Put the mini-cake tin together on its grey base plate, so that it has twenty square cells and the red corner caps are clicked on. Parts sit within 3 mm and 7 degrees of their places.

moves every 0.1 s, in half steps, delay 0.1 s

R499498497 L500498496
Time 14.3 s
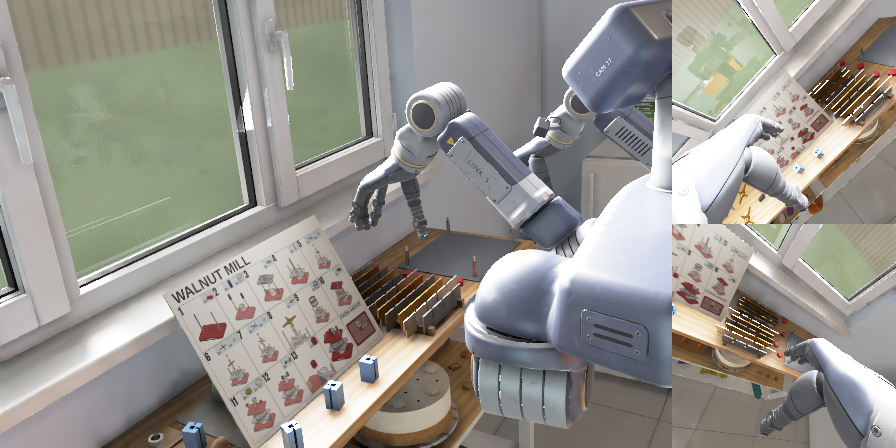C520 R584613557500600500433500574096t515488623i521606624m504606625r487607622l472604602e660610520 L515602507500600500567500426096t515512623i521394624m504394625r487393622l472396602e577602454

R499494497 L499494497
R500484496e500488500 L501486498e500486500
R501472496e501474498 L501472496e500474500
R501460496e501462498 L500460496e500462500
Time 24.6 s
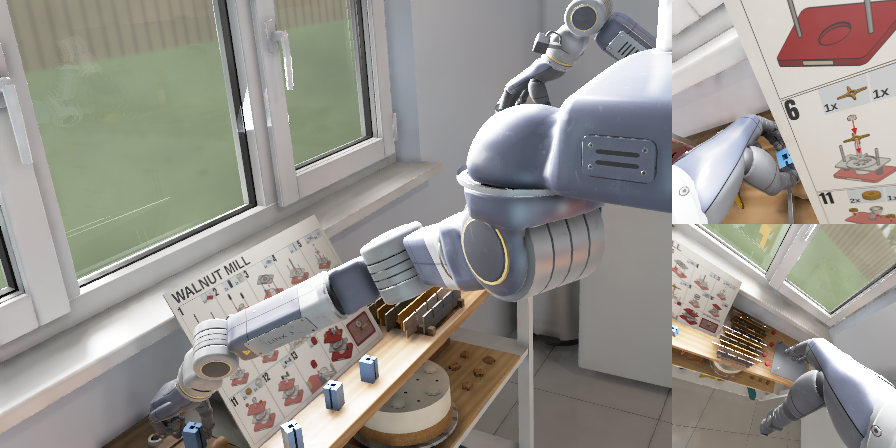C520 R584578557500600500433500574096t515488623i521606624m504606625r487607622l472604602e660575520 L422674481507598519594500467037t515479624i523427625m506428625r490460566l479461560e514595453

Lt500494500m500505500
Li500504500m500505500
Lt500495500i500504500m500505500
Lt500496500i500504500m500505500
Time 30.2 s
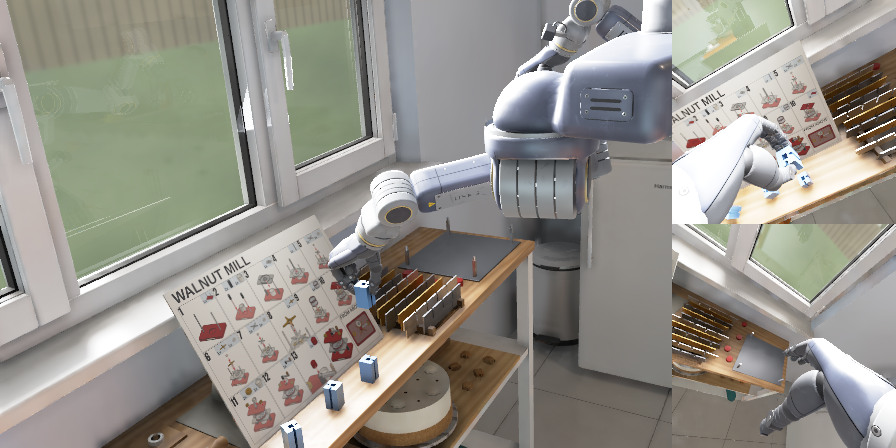C520 R603578608500600500434500575096t515488623i521606624m504606625r487607622l472604602e678575567 L501636528512598518583500444022t515471624i523434625m506435625r490457556l478458551e589577503

B533439499
B534438498
B534438498
B534438498
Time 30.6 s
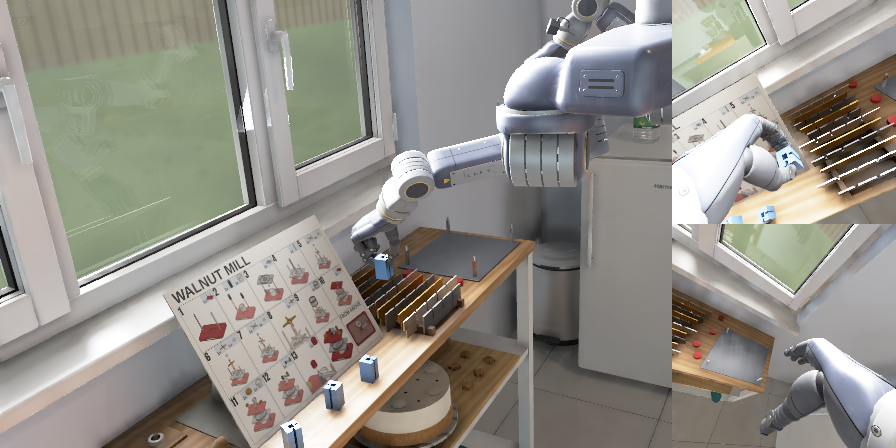C520 R615578638500600500434500575096t515488623i521606624m504606625r487607622l472604602e689575596 L512636558512598517582500443022t515471624i523434625m506435625r490457556l478458551e600577532

B533438498
B533440498
B532442498
B531444498
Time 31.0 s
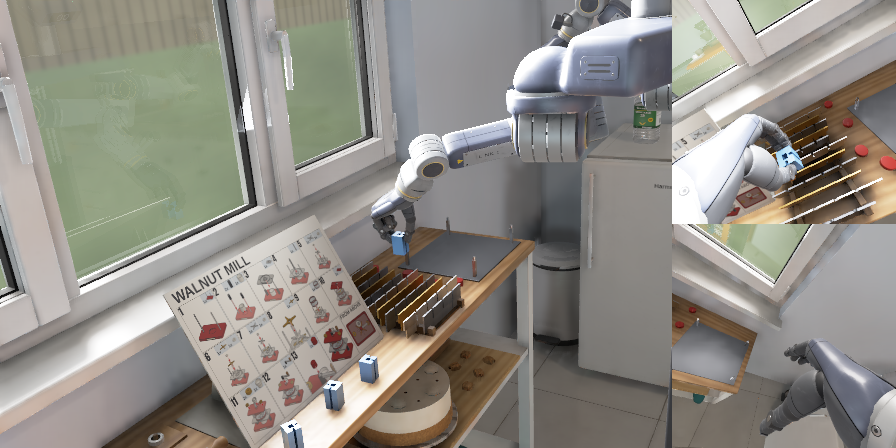C520 R626578667500600500435500576096t515488623i521606624m504606625r487607622l472604602e700575625 L523636588512598517582500443022t515471624i523434625m506435625r490457556l478458551e611577562

B529446499
B527450499
B525454499
B523458498
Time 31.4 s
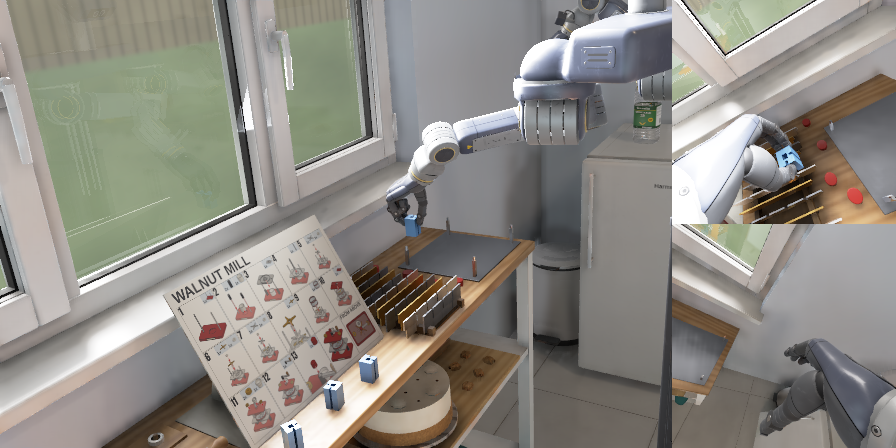C520 R636578692500600499435500576096t515488623i521606624m504606625r487607622l472604602e710575650 L533636614512598517582500443022t515471624i523434625m506435625r490457556l478458551e621577588

B521462499
B518467499
B515472499
B512478499
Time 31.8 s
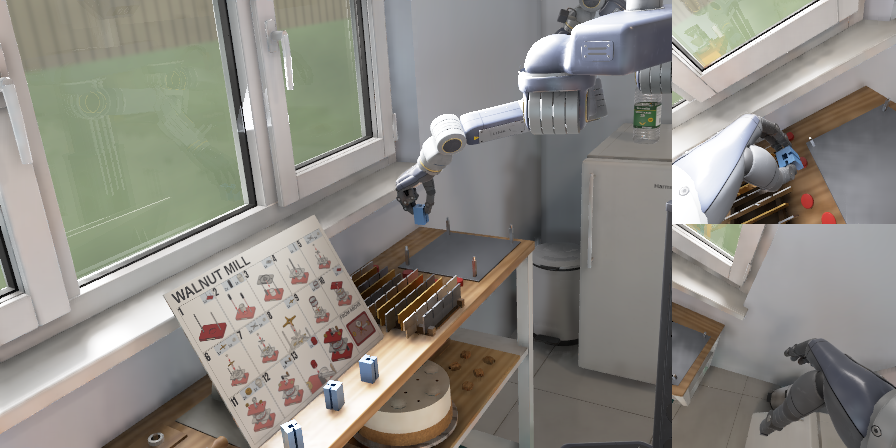C520 R643578710500600499435500576096t515488623i521606624m504606625r487607622l472604602e717575669 L539636631512598517582500442022t515471624i523434625m506435625r490457556l478458551e628577606

B509484500
B506489500
hold
hold
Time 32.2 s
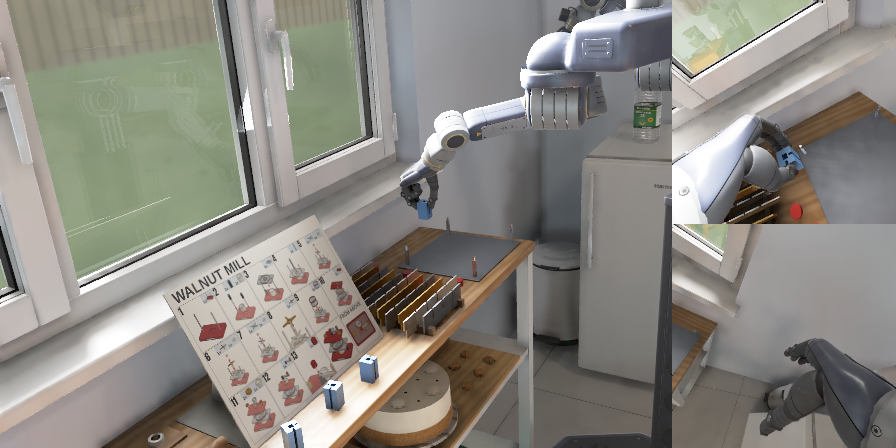C520 R646578716500600500435500576096t515488623i521606624m504606625r487607622l472604602e721575677 L542636638512598517582500442022t515471624i523434625m506435625r490457556l478458551e631577615

hold
hold
hold
hold
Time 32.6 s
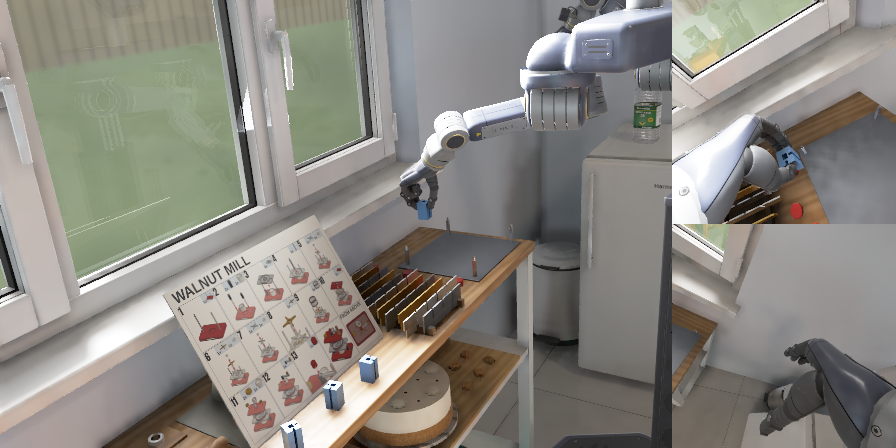C520 R646578716500600500435500576096t515488623i521606624m504606625r487607622l472604602e721575677 L542636638512598517582500442022t515471624i523434625m506435625r490457556l478458551e631577615

hold
hold
hold
R500498496 L491496507
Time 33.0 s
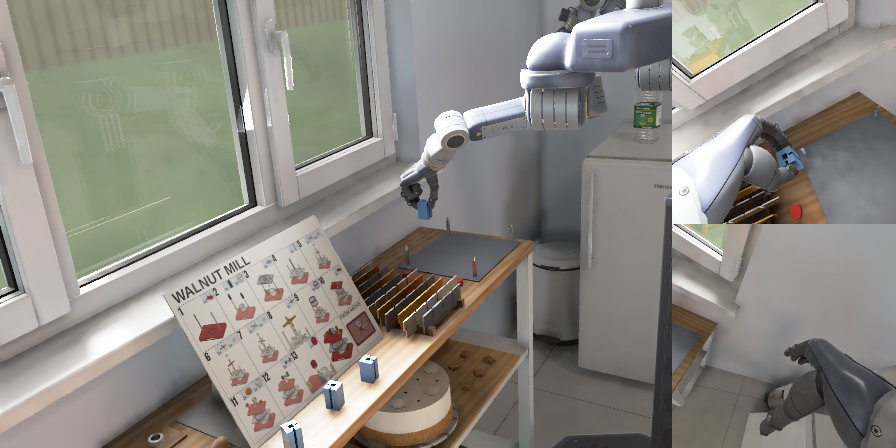C520 R646578716500600500435500576096t515488623i521606624m504606625r487607622l472604602e721575677 L542636638512598517581500442022t515471624i523434625m506435625r490457556l478458551e631577615

L479498520499502502500
L463510539499504504500
L452526552496504505500
L455540545e458520514
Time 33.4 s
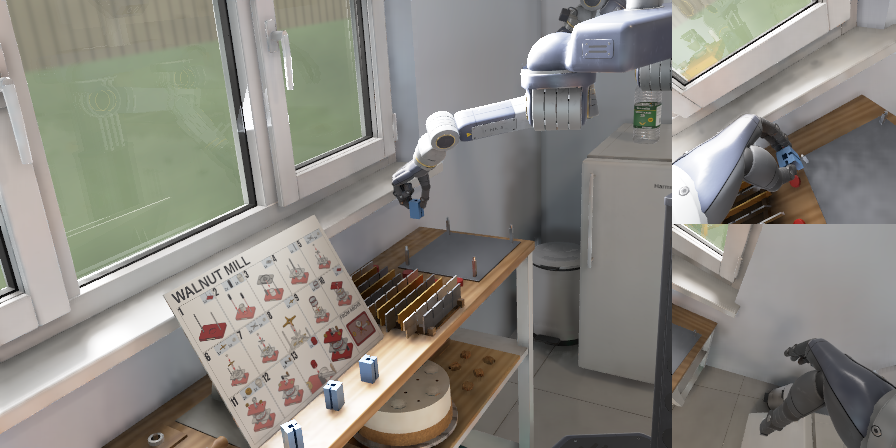C520 R646578716500600500435500576096t515488623i521606624m504606625r487607622l472604602e721575677 L536638645511598516580501440022t515471624i523434625m506435625r490457556l478458551e627578616

L466546532500502504500e465522508
L483548517
L497548503
L501546498
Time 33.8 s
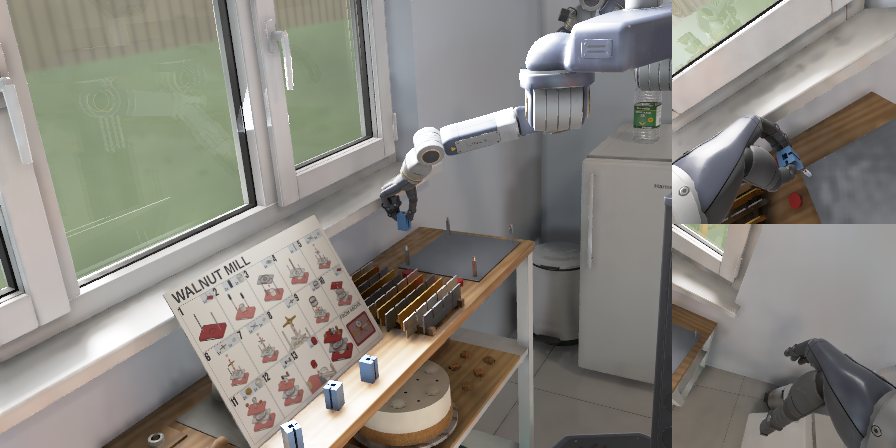C520 R646578716500600500435500576096t515488623i521606624m504606625r487607622l472604602e721575677 L530648652509598515579501439021t515471624i523434625m506435625r490457556l478458551e620583618

L501542498500500500500
L499532497
L499520497
L500508496
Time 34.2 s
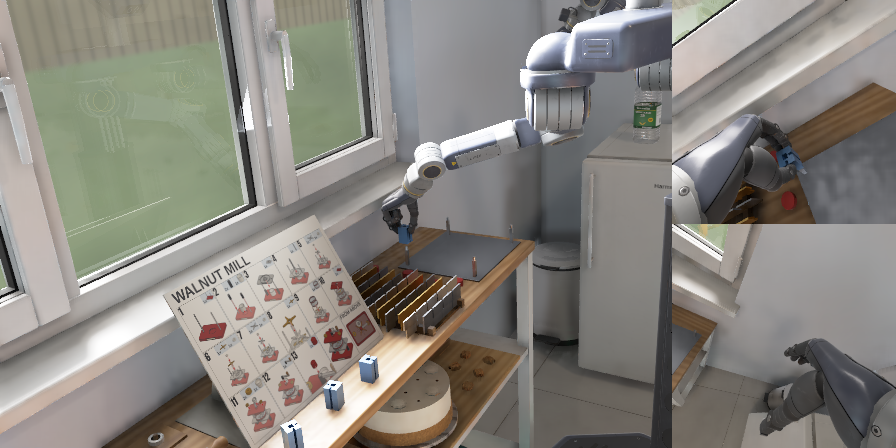C520 R646578716500600500435500576096t515488623i521606624m504606625r487607622l472604602e721575677 L530657652509599514579501439022t515471624i523434625m506435625r490457556l478458551e619589617

hold
hold
L501502498
L501506498
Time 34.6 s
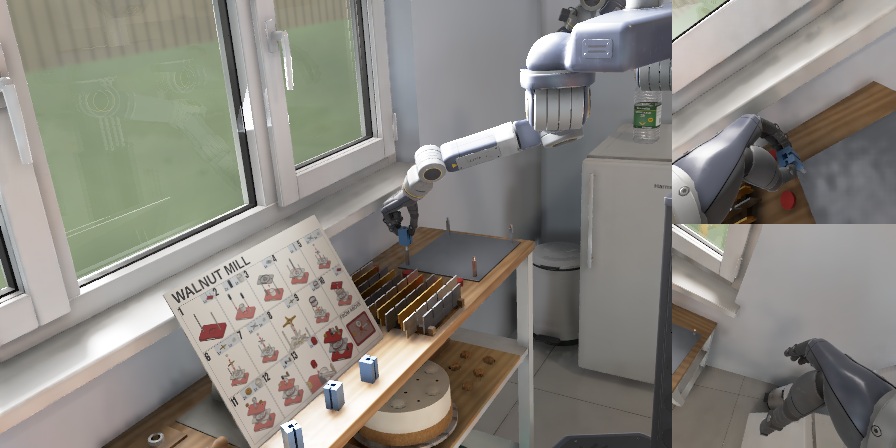C520 R646578716500600500435500576096t515488623i521606624m504606625r487607622l472604602e721575677 L530657651509599515580502439021t515471624i523434625m506435625r490457556l478458551e619590616

L501508498
L501508498
L501512498t499488497i500505499m499508497e497500501
L501516498
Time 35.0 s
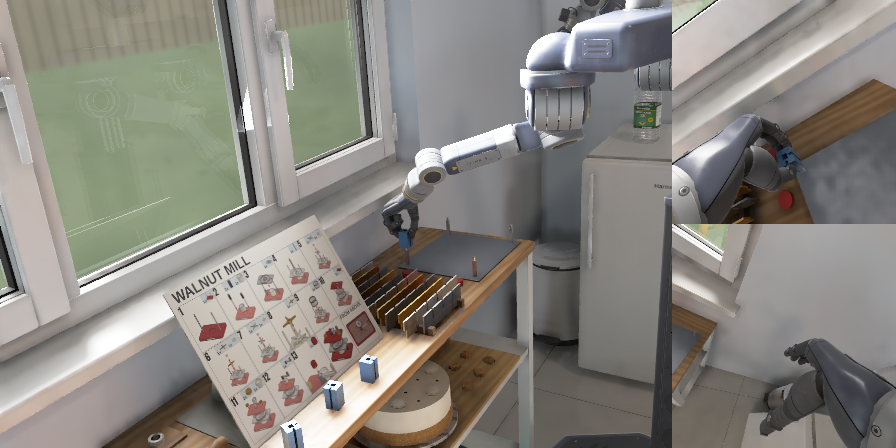C520 R646578716500600500435500576096t515488623i521606624m504606625r487607622l472604602e721575677 L530660652509599514579501439021t515471624i523434625m506435625r490457556l478458551e619591616

L499516497500500500500
L500514496
hold
L499502497
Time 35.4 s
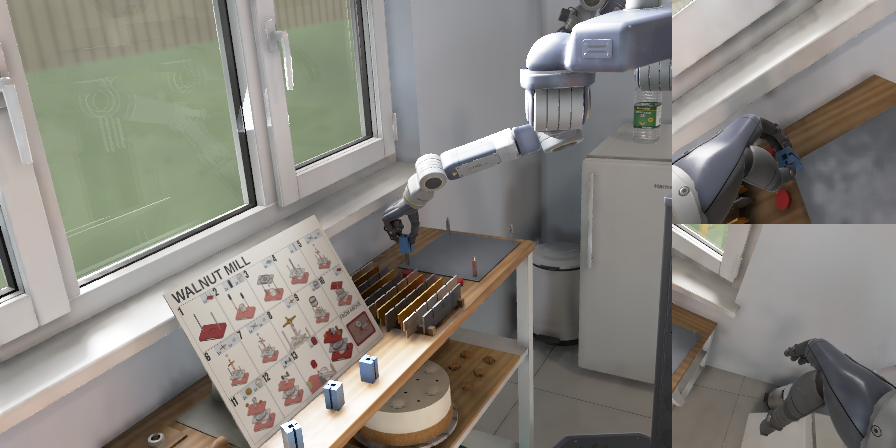C520 R646578716500600500435500576096t515488623i521606624m504606625r487607622l472604602e721575677 L530663652509599514579501439021t514471624i524435625m506435625r490457556l478458551e618593616

L499500497
hold
hold
L501502498
L501508498t501487496
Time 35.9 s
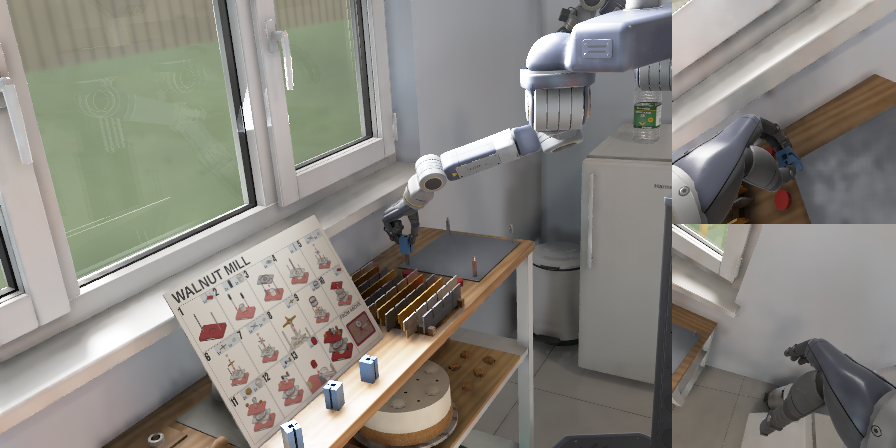C520 R646578716500600500435500576096t515488623i521606624m504606625r487607622l472604602e721575677 L530663652509599514579501439021t514471624i524435625m506435625r490457556l478458551e618593615

L500520496
L500526496
L499530497
L499528497
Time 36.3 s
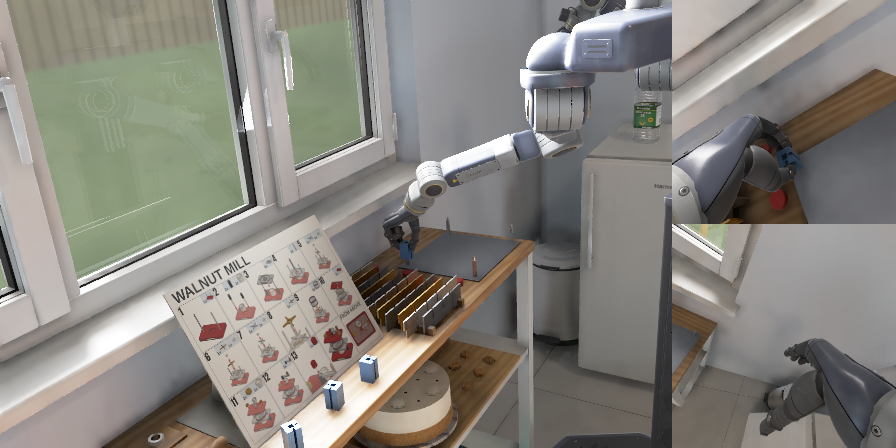C520 R646578716500600500435500576096t515488623i521606624m504606625r487607622l472604602e721575677 L530668652509599514579501439021t515471624i524434625m506435625r490457556l478458551e617596614

L501520498
L501512498
L501506498
hold
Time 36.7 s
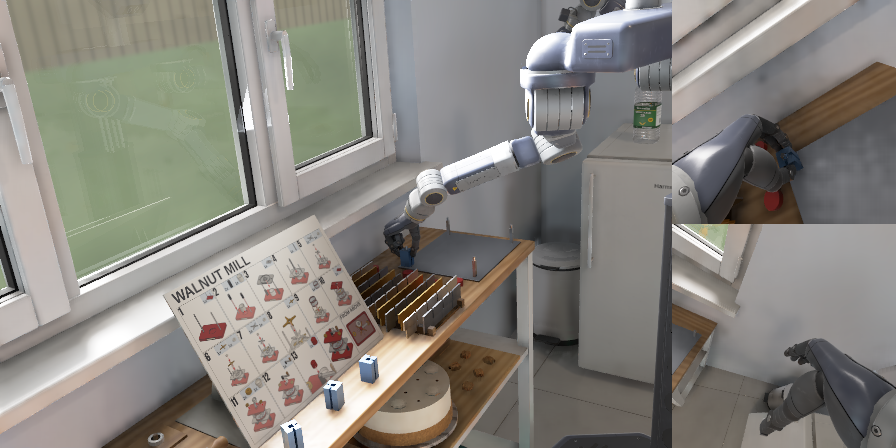C520 R646578716500600500435500576096t515488623i521606624m504606625r487607622l472604602e721575677 L530673652509599514579501439021t515471624i524434625m506435625r490457556l478458551e616599613

hold
Lt501491498i500504499m500506498
Lt500497499i500501499m500502499
Lt500501500i500499500m500499500
Lt500502500i500498500m500498500
